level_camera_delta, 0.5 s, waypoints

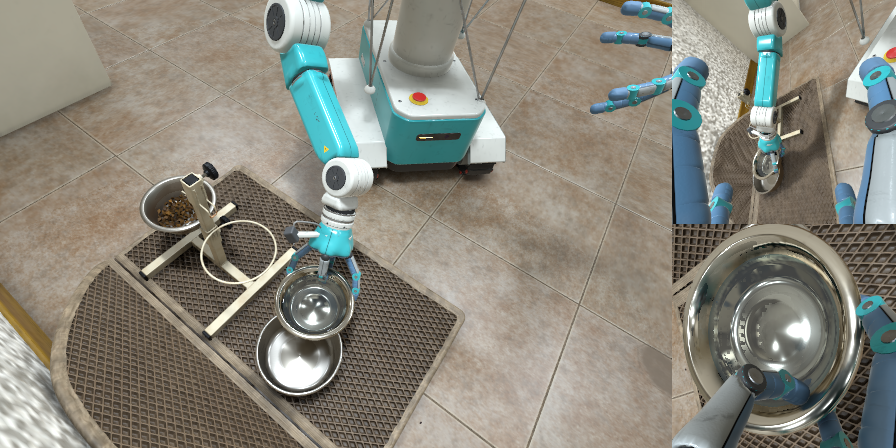R 16 626 308, -17 81 -56, 26 59 77, 5, tips 0 14 106, 61 0 123, 0 33 129, -64 0 124. L 407 248 476, -89 33 31, 32 -5 95, 126, tips 0 73 123, 73 0 123, 0 -73 123, -73 0 123. Camera 753, 6 81 59, 100 -7 0

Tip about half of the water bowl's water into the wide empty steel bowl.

R496499497500500500495t500510485i484500503m500491499r517500503 L500500500500500500500
